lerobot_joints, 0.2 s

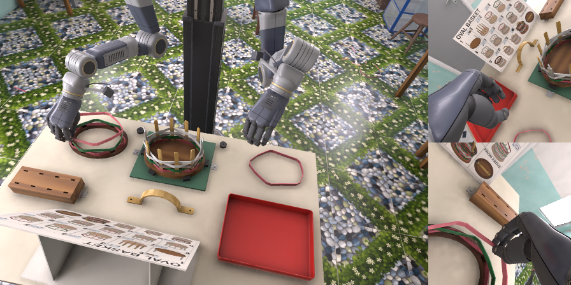R joints 84 -6 -60 103 -1 -58 -23, 448 -331 74, 5 -19 -98, 99 -11 7, 0, tips 15 42 124, 22 53 125, 5 54 125, -13 48 122, -27 50 109. L joints 49 20 -33 115 37 -100 -28, 433 238 217, 0 0 -100, -86 50 0, 17, tips 15 -31 124, 21 -63 126, 4 -63 126, -13 -64 121, -27 -66 109. Torso joints 660. Base. Camera 977 170 813, -63 -5 -77, -16 98 7
{"right_j1.pos": 84.0, "right_j2.pos": -6.5, "right_j3.pos": -60.1, "right_j4.pos": 102.8, "right_j5.pos": -0.8, "right_j6.pos": -57.5, "right_j7.pos": -22.8, "right_grip.pos": 0, "right_thumb_x.pos": 15.1, "right_thumb_y.pos": 41.8, "right_thumb_z.pos": 124.3, "right_index_x.pos": 21.9, "right_index_y.pos": 53.3, "right_index_z.pos": 125.5, "right_middle_x.pos": 4.7, "right_middle_y.pos": 54.4, "right_middle_z.pos": 125.2, "right_ring_x.pos": -12.7, "right_ring_y.pos": 48.1, "right_ring_z.pos": 122.0, "right_little_x.pos": -27.2, "right_little_y.pos": 50.2, "right_little_z.pos": 109.1, "left_j1.pos": 49.2, "left_j2.pos": 20.2, "left_j3.pos": -33.2, "left_j4.pos": 115.0, "left_j5.pos": 36.8, "left_j6.pos": -99.6, "left_j7.pos": -28.3, "left_grip.pos": 18, "left_thumb_x.pos": 14.8, "left_thumb_y.pos": -30.7, "left_thumb_z.pos": 124.3, "left_index_x.pos": 20.9, "left_index_y.pos": -63.1, "left_index_z.pos": 125.5, "left_middle_x.pos": 4.1, "left_middle_y.pos": -63.2, "left_middle_z.pos": 125.5, "left_ring_x.pos": -12.8, "left_ring_y.pos": -63.8, "left_ring_z.pos": 121.1, "left_little_x.pos": -27.5, "left_little_y.pos": -65.7, "left_little_z.pos": 109.4, "t1.pos": 659.9, "forward.pos": 0.0, "left.pos": 0.0, "turn_left.pos": 0.0}

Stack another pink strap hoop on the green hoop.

{"right_j1.pos": 84.3, "right_j2.pos": -7.2, "right_j3.pos": -59.6, "right_j4.pos": 100.7, "right_j5.pos": -1.9, "right_j6.pos": -55.1, "right_j7.pos": -20.6, "right_grip.pos": 0, "right_thumb_x.pos": 16.8, "right_thumb_y.pos": 58.1, "right_thumb_z.pos": 118.2, "right_index_x.pos": 20.5, "right_index_y.pos": 42.9, "right_index_z.pos": 121.1, "right_middle_x.pos": 4.8, "right_middle_y.pos": 48.5, "right_middle_z.pos": 122.3, "right_ring_x.pos": -12.7, "right_ring_y.pos": 48.1, "right_ring_z.pos": 122.0, "right_little_x.pos": -27.1, "right_little_y.pos": 50.1, "right_little_z.pos": 109.1, "left_j1.pos": 49.2, "left_j2.pos": 20.2, "left_j3.pos": -33.2, "left_j4.pos": 115.0, "left_j5.pos": 36.8, "left_j6.pos": -99.6, "left_j7.pos": -28.3, "left_grip.pos": 18, "left_thumb_x.pos": 14.7, "left_thumb_y.pos": -30.7, "left_thumb_z.pos": 124.8, "left_index_x.pos": 20.8, "left_index_y.pos": -63.5, "left_index_z.pos": 125.3, "left_middle_x.pos": 4.1, "left_middle_y.pos": -62.7, "left_middle_z.pos": 125.4, "left_ring_x.pos": -12.8, "left_ring_y.pos": -63.7, "left_ring_z.pos": 121.1, "left_little_x.pos": -27.2, "left_little_y.pos": -65.5, "left_little_z.pos": 108.7, "t1.pos": 659.8, "forward.pos": 0.0, "left.pos": 0.0, "turn_left.pos": 0.0}
